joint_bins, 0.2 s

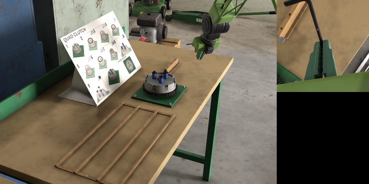R joints 15 42 99 -2 7 -2, 979 -247 89, 51 -14 -85, -19 -98 5, 4. Torso joints 578. Base. Camera -248 809 765, 76 -45 -47, -51 -86 1

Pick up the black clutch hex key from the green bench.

127 123 142 132 92 91 0 128 128 128 128
